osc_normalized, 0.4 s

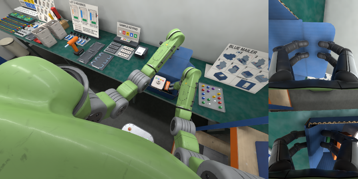R 535 -119 46, 0 0 -100, -2 100 0, 33, tips 18 -22 130, 18 27 131, -18 27 130, -18 -23 131. L 775 54 226, 64 1 -77, 77 0 64, 22, tips 18 19 130, 18 -19 130, -18 -19 131, -18 19 130. Base. Camera 91 30 723, 42 22 -88, 46 -89 0

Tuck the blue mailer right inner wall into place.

[0.000, -0.015, -0.031, 0.000, 0.000, 0.000, 0.52, 0.000, 0.015, 0.000, 0.000, 0.000, 0.000, 0.000, 0.000, 0.000, 0.000, 0.035, 0.000, 0.000, 0.000, 0.000, 0.000, 0.000, 0.000, 0.65, 0.000, 0.000, 0.000, 0.000, 0.000, 0.000, 0.000, 0.000, 0.000, 0.000, 0.000, 0.000, 0.000, 0.000, 0.000]
